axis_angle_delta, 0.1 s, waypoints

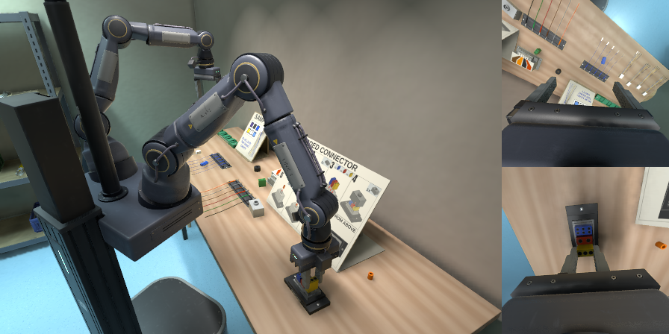R 109 -625 66, 0 1 -100, 88 -47 0, 29. L 510 63 369, 0 0 -100, 0 100 0, 110. Base. Camera -399 -830 669, 71 54 -46, 59 -81 -4

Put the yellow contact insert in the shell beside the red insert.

right position: 0.0 0.0 -1.0; rotation: 0.99 -0.09 0.14 0.3; gripper: 0.0
left position: 0.0 -0.1 0.0; rotation: -0.55 -0.83 -0.09 0.1
base: 0.1 0.0 0.0
